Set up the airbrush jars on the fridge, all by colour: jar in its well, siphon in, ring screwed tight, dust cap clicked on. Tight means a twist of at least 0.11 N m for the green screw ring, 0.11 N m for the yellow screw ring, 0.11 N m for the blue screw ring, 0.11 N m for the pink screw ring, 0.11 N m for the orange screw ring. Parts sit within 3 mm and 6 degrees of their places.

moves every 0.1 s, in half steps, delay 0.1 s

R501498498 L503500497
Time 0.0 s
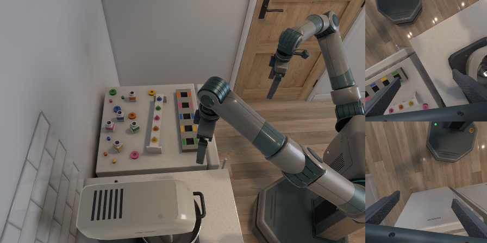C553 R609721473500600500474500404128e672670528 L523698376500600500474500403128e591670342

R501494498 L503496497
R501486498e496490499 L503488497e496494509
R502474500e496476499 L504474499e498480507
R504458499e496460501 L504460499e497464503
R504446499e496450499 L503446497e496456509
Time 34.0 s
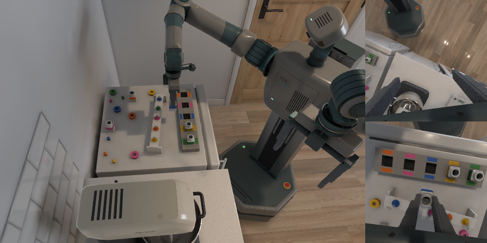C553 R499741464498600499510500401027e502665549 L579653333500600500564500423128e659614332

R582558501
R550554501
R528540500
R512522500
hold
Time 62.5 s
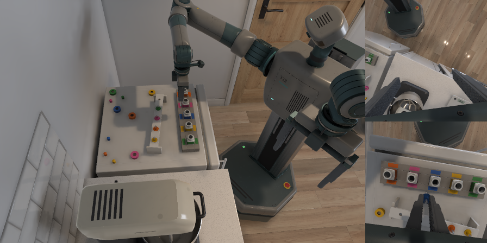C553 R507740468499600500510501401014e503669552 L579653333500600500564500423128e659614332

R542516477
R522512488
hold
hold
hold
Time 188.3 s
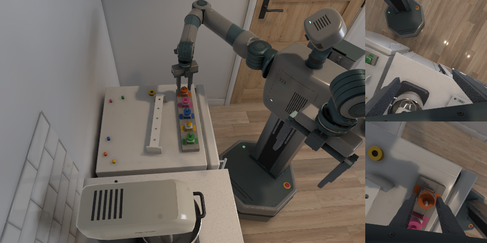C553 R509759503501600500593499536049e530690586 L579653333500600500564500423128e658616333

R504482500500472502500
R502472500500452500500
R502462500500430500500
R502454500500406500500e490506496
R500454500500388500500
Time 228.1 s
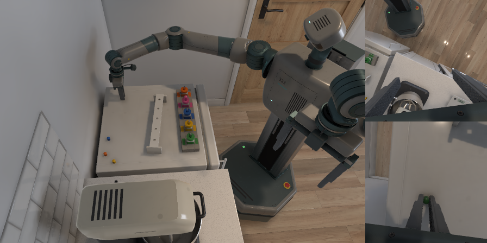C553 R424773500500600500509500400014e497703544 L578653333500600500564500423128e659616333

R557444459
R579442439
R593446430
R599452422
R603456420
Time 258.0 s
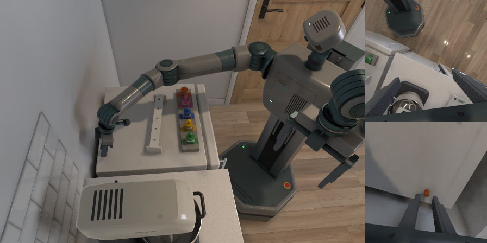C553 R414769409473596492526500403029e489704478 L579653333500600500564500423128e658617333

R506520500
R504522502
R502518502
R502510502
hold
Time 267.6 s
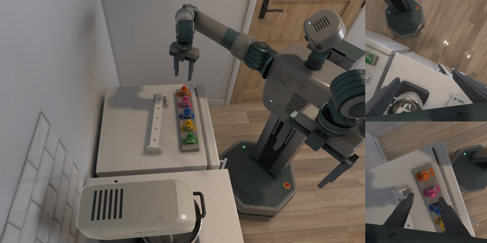C553 R506725492500600500591499458060e514688571 L579653333500600500564500423128e658617333

hold
hold
hold
hold
hold
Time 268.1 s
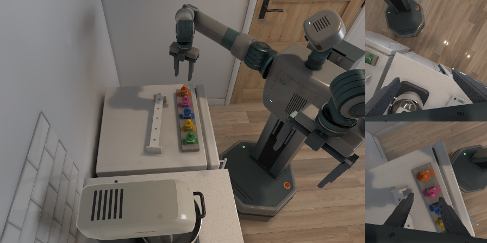C553 R506725492500600500591499458060e514688571 L579653333500600500564500423128e658617333

done
